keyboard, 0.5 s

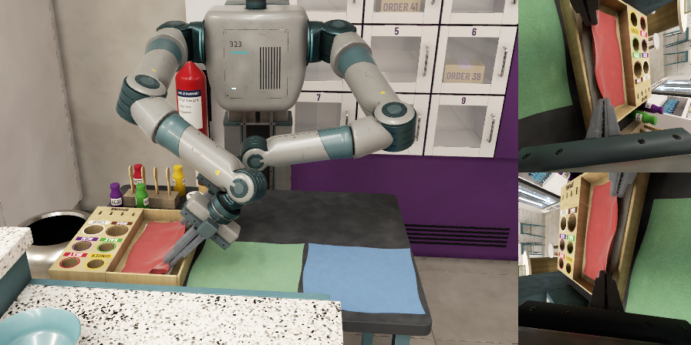R -204 689 1049, -68 73 6, 73 68 -7, 2. L -188 687 1222, -68 73 6, -73 -68 7, 2. Base. Camera 731, 0 41 91, 100 1 0

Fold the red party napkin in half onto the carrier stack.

R> w1 x2 L> a1 f1 s1 x2
